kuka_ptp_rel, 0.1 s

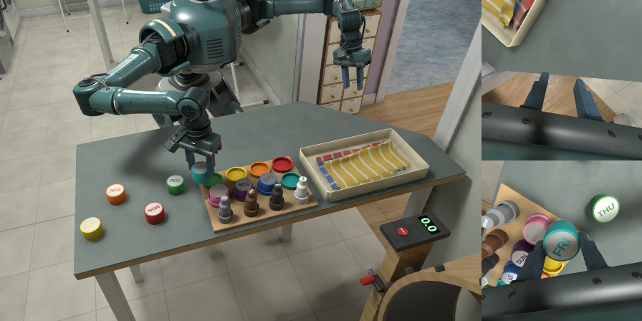R joints 96 77 -87 101 -87 99 -79, 416 -426 113, 0 -1 -100, -97 -23 1, 49. L joints 95 36 -82 91 83 -92 -38, 544 159 144, 25 -1 -97, -97 5 -25, 39. Torso joints 292. Base. Camera 1006 -916 822, -50 55 -67, 75 66 -2

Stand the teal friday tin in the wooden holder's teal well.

R: PTP_REL {A1 1.35, A2 -3.10, A3 -1.83, A4 -1.50, A5 0.42, A6 -0.65, A7 1.60}
R: GRIP(43.7)
